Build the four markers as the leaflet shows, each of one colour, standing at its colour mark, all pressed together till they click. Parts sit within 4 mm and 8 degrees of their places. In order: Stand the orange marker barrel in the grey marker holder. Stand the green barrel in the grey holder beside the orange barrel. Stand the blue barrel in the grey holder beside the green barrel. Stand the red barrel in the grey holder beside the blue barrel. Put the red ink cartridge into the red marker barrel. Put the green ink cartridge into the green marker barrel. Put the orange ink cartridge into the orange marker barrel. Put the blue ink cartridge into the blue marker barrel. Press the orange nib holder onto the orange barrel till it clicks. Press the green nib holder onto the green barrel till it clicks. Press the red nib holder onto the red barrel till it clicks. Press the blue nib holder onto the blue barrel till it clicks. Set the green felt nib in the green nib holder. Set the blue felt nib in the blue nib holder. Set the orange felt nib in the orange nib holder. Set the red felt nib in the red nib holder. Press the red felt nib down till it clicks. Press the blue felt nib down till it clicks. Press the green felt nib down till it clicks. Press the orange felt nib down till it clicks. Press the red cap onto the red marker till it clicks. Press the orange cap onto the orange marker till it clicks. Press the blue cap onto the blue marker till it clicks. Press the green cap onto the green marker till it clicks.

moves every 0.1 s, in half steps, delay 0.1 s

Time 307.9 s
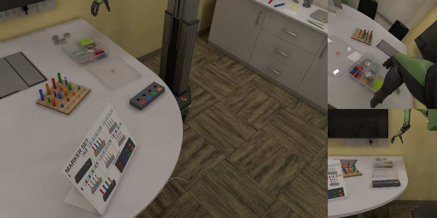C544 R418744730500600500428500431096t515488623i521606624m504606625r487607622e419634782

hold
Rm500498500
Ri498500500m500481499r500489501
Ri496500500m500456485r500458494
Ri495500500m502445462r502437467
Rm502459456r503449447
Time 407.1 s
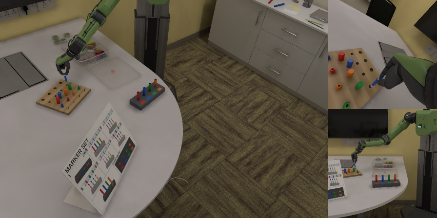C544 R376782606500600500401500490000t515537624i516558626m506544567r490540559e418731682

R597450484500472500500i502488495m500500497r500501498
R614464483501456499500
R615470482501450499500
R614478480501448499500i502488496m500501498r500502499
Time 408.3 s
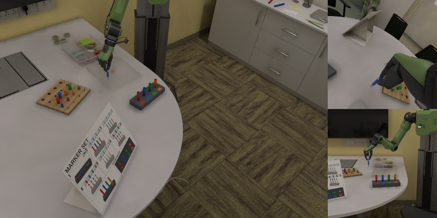C544 R445763595500600500456500410000t515537624i516558625m507545563r490543556e441746684

R626488481501450499500
R626490481501450499500
R625494480500452500500
R618496482499456499500
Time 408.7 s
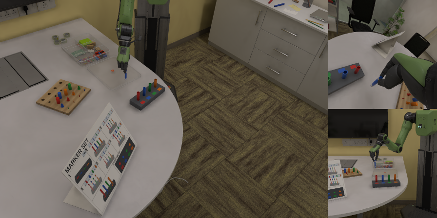C544 R472760591500600500493500400000t515537624i516558625m507545563r490543556e460747679

R610500485499460499500
R593506486500468500500
R573514490500476500500
R545520494500486500500
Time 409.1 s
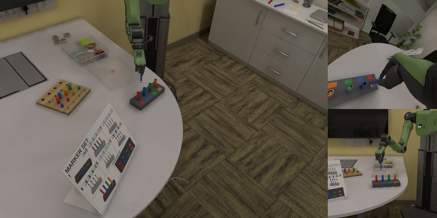C544 R494761587500600500521500402000t515537624i516558625m507545563r490543556e476745675

R520522499
R506516500
R501510501500500500500
hold
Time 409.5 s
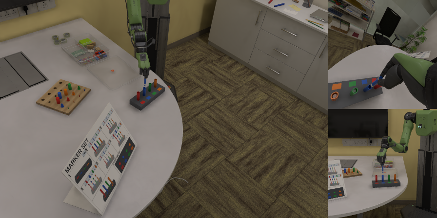C544 R498765587500600500525500403000t515537624i516558625m507545563r490543556e480745676

hold
hold
R497512503497504497500
R496524504494508495500
R496524504493508496500
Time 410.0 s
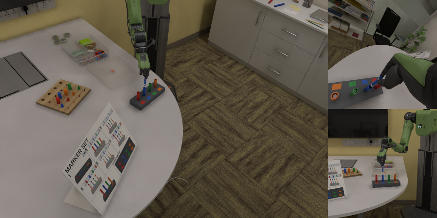C544 R498766587501600499524499403000t515537624i516558625m507545563r490543556e480746677

R496518504493506496500
R497514503
R499516501
R499530499
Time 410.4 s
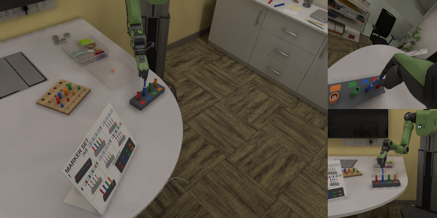C544 R497771588504600495520494402000t515537624i516558625m507545563r490543556e479748682

R499546499500502500500
R500556500
R500554500
R500536500
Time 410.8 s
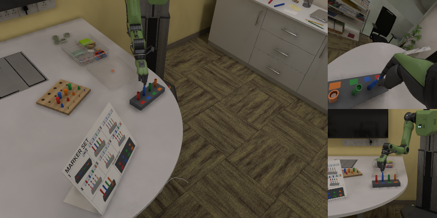C544 R497780588504600495519494402000t515537624i516558625m507545563r490543556e478749684

R500516500
hold
hold
hold
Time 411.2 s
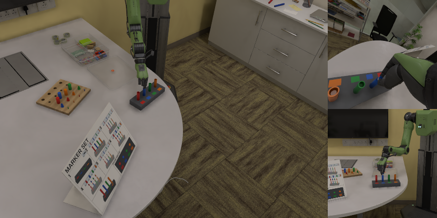C544 R497785588503600495519494402000t515537624i516558625m507545563r490543556e478750685

hold
Rt501509497i501491497
R500498500t500503499i500497499
R500496500t500499500i500501500
R500494500t500498500i500502500
R494490500500502500500t500497500i499503500
R484484500501504501500t500496500i499504500
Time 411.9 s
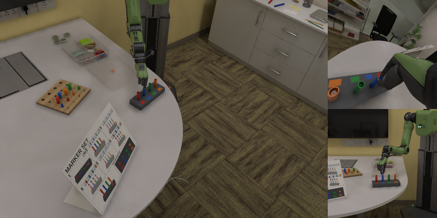C544 R497784588503600495519494402003t515535625i516560625m507545563r490543556e478750685

R470482498506506502500t500489500i499509500m500499505r500498504
R462484498507508504500t500491500i500507500m500499504r500499505
R460490497506508502500m500499508r500499505
R466494499503508503500m500500504r500499506
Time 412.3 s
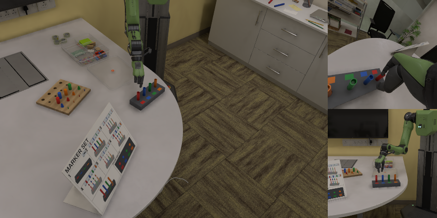C544 R490780587501600498514498401016t515526625i515569625m507544567r490542560e474749683

R479496500501506501500m500501504
Rm500500502r500499504
Rm499500502
Rm499500502
hold
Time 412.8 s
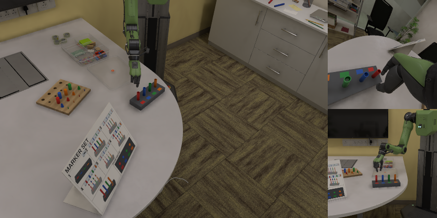C544 R486780587501600499510499401017t515525624i515569625m506544572r490540566e472749682

Rt500496501i500505501m500500505
Rt500485502i502517502m499501520
Rt500473501i505527501m499527545
Rt501469498i507528498m499553546
Rt501478497i505519497m501553529
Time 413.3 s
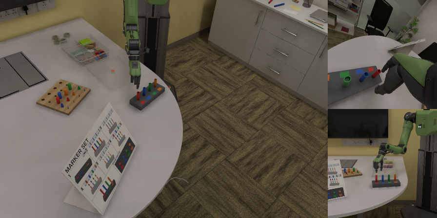C544 R486780587500600499510499401042t515510627i517587628m505547597r490540566e472749682

Rt500488497i504509497m501538507
Rm501517500
hold
hold
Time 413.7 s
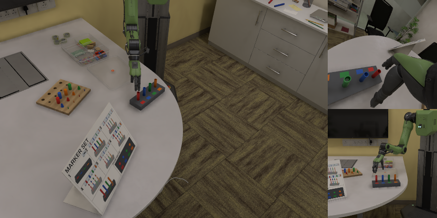C544 R486780587500600499510499401096t515488623i523602625m506604626r490540566e472749682

R487490499501504501500t500507502i500496500m500493500
R469482499501510501500t500512502i500491500m500489500
R440484498500520500500t500512501m500489499
R416490498500528500500t500511500i500496498m500489500
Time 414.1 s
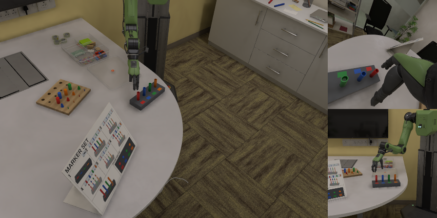C544 R483778587500600500507500400089t515493625i523596627m506599626r490540566e470749681

R396494496500536500500t500509500i500493499m500488500
R385500497500540500500t500511500i500490500m500488500
R379506497499540501500t500511500i500488500m500488500
R378508499496540502500t500510500i500489500m500488500
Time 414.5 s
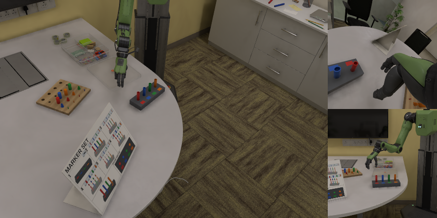C544 R462776587500600500481500402064t515507625i523586626m506584625r490540566e456748681

R378508499496538502500t500510500i500489500m500489500
R377510498496536502500t500509500i500495500m500495500
R378512496497534503500t500503500i500495500m500497500
R379516497497532503500t500504500
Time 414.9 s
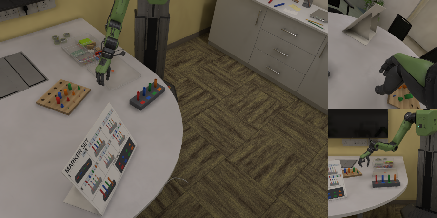C544 R435779586499600497454497411038t515519625i523573626m506571625r490540566e441745682

R379518497495532503500t500503499i500497499m500497499
R381520499495528503500i500499500m501500500
R390524501497524503500t500501500
R401526500499520501500
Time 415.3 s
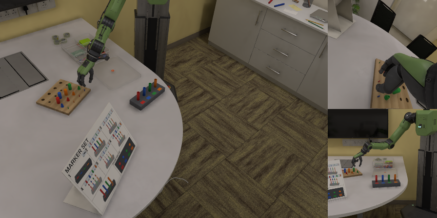C544 R410783585496600495434494425031t515524624i523570625m506569625r490540566e431739680

R419528501499514501500
R441530501499508501500
R466528502
R487522502501498501500
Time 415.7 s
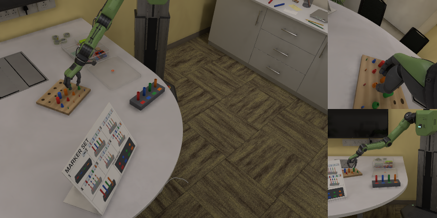C544 R392790584495600495426493433032t515523625i523570626m507571625r490540566e427734676

R497514503
R500506500500498500500
R500502500
hold
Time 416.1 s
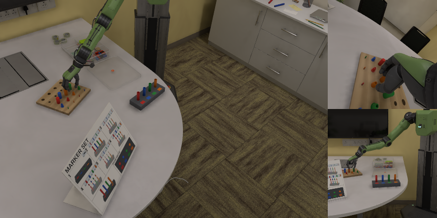C544 R390794585495600495427493432032t515523625i523570626m507571625r490540566e428733675

hold
hold
R501512501500496500500t500505500i500495500m500496500
R503524500500494500500i500494500m500495500
R503530500500494500500t500505500i500494500m500495500
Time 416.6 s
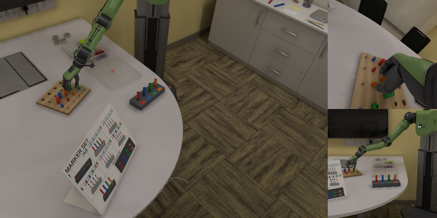C544 R390795585495600495428493431030t515524625i523569626m507570625r490540566e428734675

R501528499500494500500t500505500i500494500m500495500
R500528500500494500500t500505500i500494500m500495500
R500524500t500504500i500494500m500495500
R500514500500498500500t500505500i500494500m500495500
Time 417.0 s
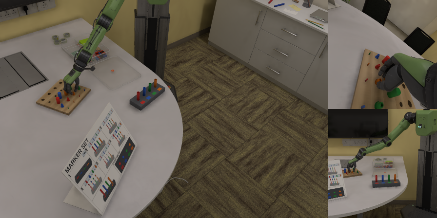C544 R390801584495600495431493428016t515531625i523561626m507563625r490540566e430733673

R500506500t500505500i500494500m500495500
Rt500503500i500493500m500494500
Rt500500499m500494500
Rt500500499i500498499m500497500
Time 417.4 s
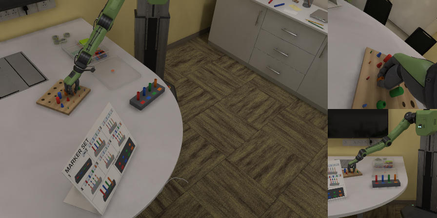C544 R390803584495600495432493427007t515534625i524555626m507557626r490540566e430733672

Rt500508498i499496498m499498498
Rt501514497i499496498m499498498r500500498
Rt502517496i499494498m499496498r500500497
R500496500t501514496m500496498
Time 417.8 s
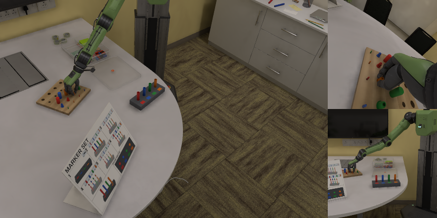C544 R390803584495600495432493427004t515534625i524553626m506555625r490540566e430733672

R499480499500504500500i498492497m500495497r500500497
R503460500500506500500r500500497
R531446504
R564444509500496500500t502512496r500500497
